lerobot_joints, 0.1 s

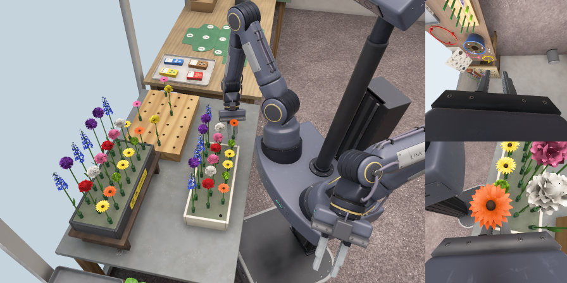R joints 59 24 -14 131 30 42 7, 186 -320 890, 17 58 -80, 96 -28 0, 13. L joints 13 -34 15 126 -49 57 57, 301 370 1234, 51 51 -69, -71 71 0, 26. Torso joints 576. Base. Camera 618 503 1914, -25 -61 -75, -93 37 1
{"right_j1.pos": 58.6, "right_j2.pos": 23.7, "right_j3.pos": -13.8, "right_j4.pos": 131.4, "right_j5.pos": 30.2, "right_j6.pos": 41.8, "right_j7.pos": 7.0, "right_grip.pos": 12, "left_j1.pos": 12.7, "left_j2.pos": -34.2, "left_j3.pos": 14.9, "left_j4.pos": 126.1, "left_j5.pos": -49.4, "left_j6.pos": 57.2, "left_j7.pos": 57.5, "left_grip.pos": 24, "t1.pos": 576.4, "forward.pos": 0.0, "left.pos": 0.0, "turn_left.pos": 0.0}

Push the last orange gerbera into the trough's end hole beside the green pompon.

{"right_j1.pos": 59.0, "right_j2.pos": 24.2, "right_j3.pos": -13.6, "right_j4.pos": 131.2, "right_j5.pos": 30.4, "right_j6.pos": 41.9, "right_j7.pos": 6.5, "right_grip.pos": 11, "left_j1.pos": 12.7, "left_j2.pos": -34.2, "left_j3.pos": 14.9, "left_j4.pos": 126.1, "left_j5.pos": -49.4, "left_j6.pos": 57.2, "left_j7.pos": 57.5, "left_grip.pos": 24, "t1.pos": 576.4, "forward.pos": 0.0, "left.pos": 0.2, "turn_left.pos": 0.0}
